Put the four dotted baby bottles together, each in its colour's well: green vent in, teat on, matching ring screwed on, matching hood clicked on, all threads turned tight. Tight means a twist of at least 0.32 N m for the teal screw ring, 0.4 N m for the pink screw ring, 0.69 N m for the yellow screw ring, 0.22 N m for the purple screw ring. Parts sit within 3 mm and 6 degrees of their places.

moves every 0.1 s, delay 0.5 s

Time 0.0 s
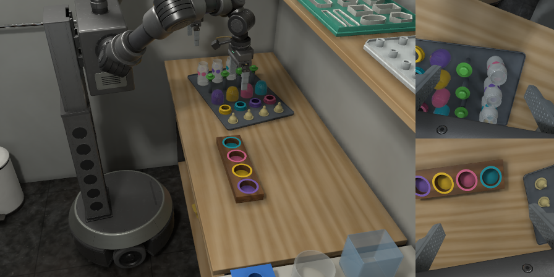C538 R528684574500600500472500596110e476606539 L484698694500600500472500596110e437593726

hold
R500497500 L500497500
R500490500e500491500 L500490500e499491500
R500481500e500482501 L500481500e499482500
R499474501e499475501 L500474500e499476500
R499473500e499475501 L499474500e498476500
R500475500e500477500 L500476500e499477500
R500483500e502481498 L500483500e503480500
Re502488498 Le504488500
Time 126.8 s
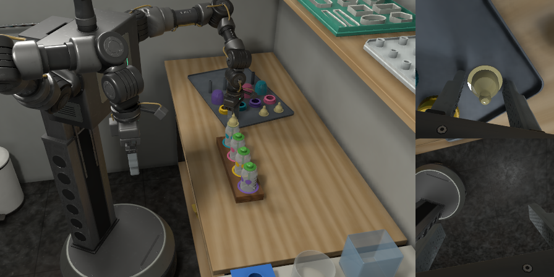C538 R452674454500600500521500402110e393595432 L529763628500600500452500412050e513659675

hold
hold
hold
L500488500500500500496
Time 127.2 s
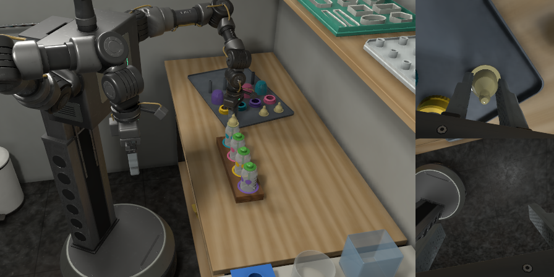C538 R452674454500600500521500402110e393595432 L529763628500600500452500412029e513659675

L500475500
L501460499
L500451497
L499446489
L499448479e504469488
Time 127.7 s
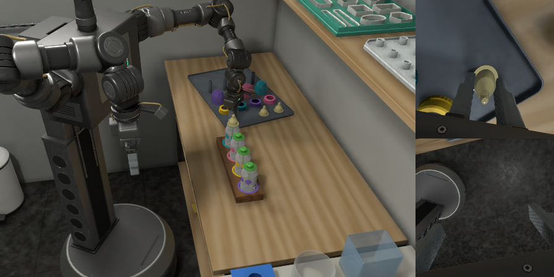C538 R452674454500600500521500402110e393595432 L529763628500600500452500412025e513659675

L499454466
L499460455500499500500e513468463
L497468449e514469453
L498470447e512471451
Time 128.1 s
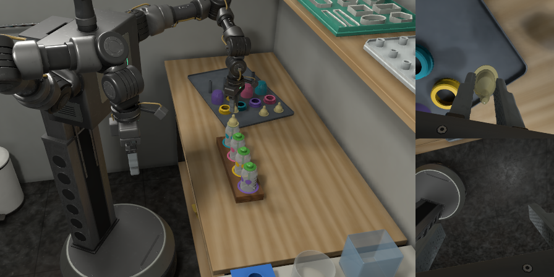C538 R452674454500600500521500402110e393595432 L529747627500600500452500412025e511651678

L498473445e510477450
L498476446
L497479445500499501500e504479447
L497481444e500477444
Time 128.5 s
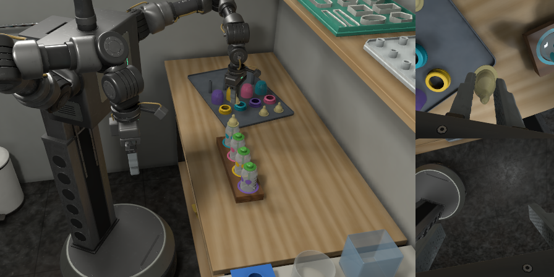C538 R452674454500600500521500402110e394595432 L529729613501600500453500412025e514639670

L498484442e498481443
L498488443
L498497449
L498509460
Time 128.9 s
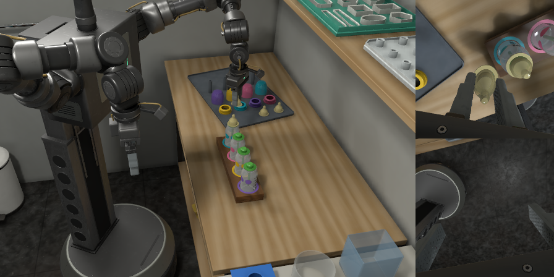C538 R452674454500600500521500402110e394595432 L529719591500600500453500412025e519629650

L499523474
L500532486
L500531495
L500523498
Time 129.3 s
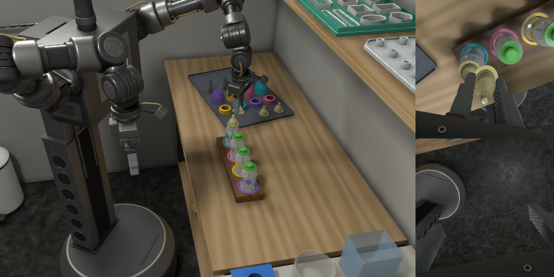C538 R452674454500600500521500402110e394595432 L529713566500600500454500411025e519622623

L500512500
hold
hold
hold
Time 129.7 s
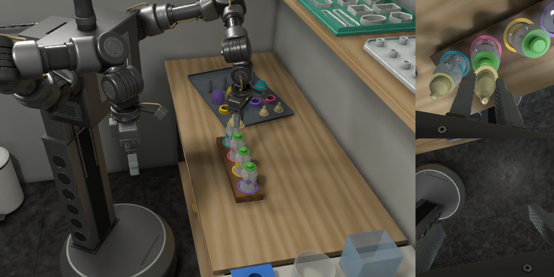C538 R452674454500600500521500402110e394595432 L529722559499600500454500411025e520628615

hold
L501505500
L501510500
L501511500
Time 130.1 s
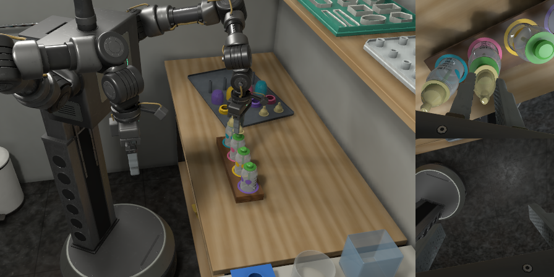C538 R452674454500600501521500402110e394595432 L529727559500600500454500411025e521632614

L501508500
L500506500
L500506500
L500508500
L500509501
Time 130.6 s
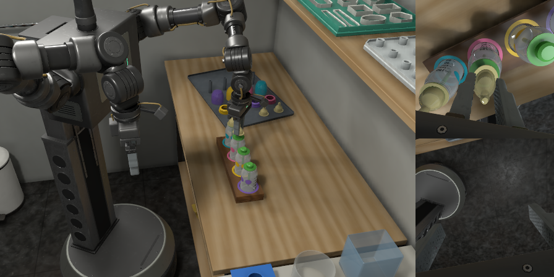C538 R452674454500600501521500402110e394595432 L529729559500600500454500411025e522634614

L500509501
L500508501500500500512
hold
hold
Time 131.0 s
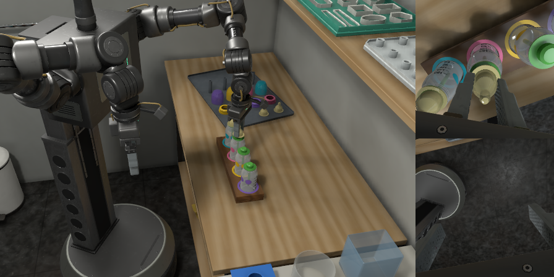C538 R452674454500600500521500402110e394595432 L530731558500600500454500411029e522636613

hold
L500499500
hold
hold
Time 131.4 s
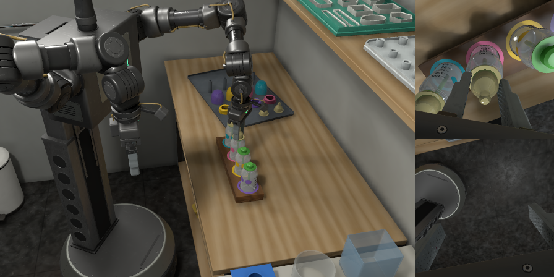C538 R452674454500600501521500402110e394595432 L530733558500600500454500411041e522637613

hold
hold
L500488500
L500477500500500500508e496480502
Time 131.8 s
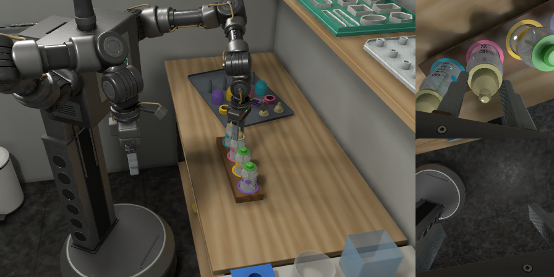C538 R452674454500600500521500402110e394595432 L529733558500600500454500411042e522637613

L500467501e495475504
L501467503e495477506
L505475511
L510486521
L516497534500499500500
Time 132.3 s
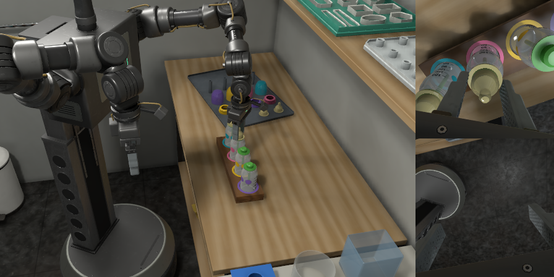C538 R452674454500600500521500402110e394595432 L530730558500600500454500411042e522634614

L521504543
L523510549
L523512552
L523513552501499500500e500506540
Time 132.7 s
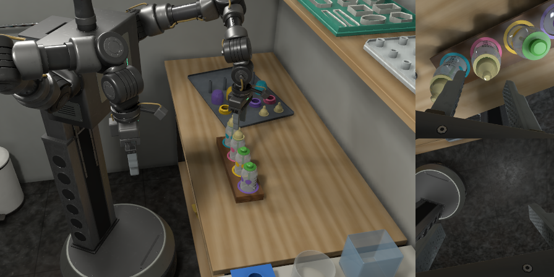C538 R452674454500600501521500402110e394595432 L530720560500600500454500411050e520627616

L524514552e498505539
L525515551
L524516552500499500500
L524516552
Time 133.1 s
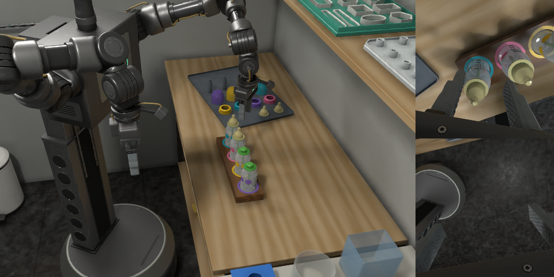C538 R452674454500600501521500402110e394595432 L537721576500600499455500411050e521628631

L524516551e496519533
L524517551
L523518551500499500500
L523518550e495519523
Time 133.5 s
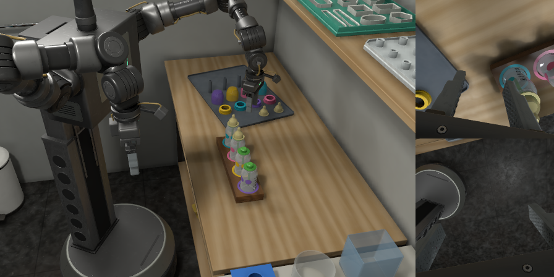C538 R452674454500600501521500402110e394595432 L546726597500600500455500410050e520631646

L522519548e496519518
L520523544501499499500e497520514
L517523534e499518507
L511522522e500519504
